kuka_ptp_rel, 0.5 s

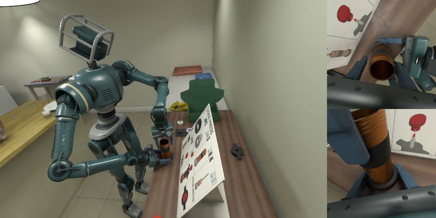R joints 18 47 -56 104 -144 13 6, 456 -98 16, 61 66 -44, 74 -68 0, 67. L joints 78 -5 -90 66 -101 87 16, 459 -96 109, -1 1 -100, -83 -56 0, 65. Torso joints 489. Base. Camera 771 -647 698, -40 77 -50, 91 39 -13

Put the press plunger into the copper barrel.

R: PTP_REL {A1 -0.03, A2 -0.06, A3 0.06, A4 0.04, A5 -0.06, A6 0.11, A7 0.01}
R: GRIP(56.8)
L: PTP_REL {A1 4.75, A2 13.09, A3 1.15, A4 19.61, A5 -2.13, A6 -2.04, A7 -11.30}
L: GRIP(38.3)
